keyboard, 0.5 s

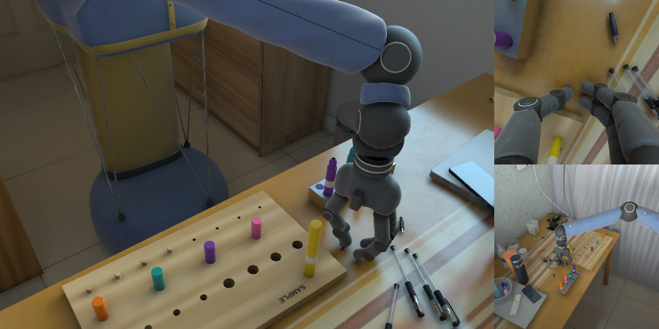R 201 662 579, 0 100 0, 81 0 -58, 11, tips 0 -18 176, 15 16 178, -15 16 178. Base. Camera 686, 0 64 77, 100 0 0

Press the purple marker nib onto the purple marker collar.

> r17 thumb 0 -1 1
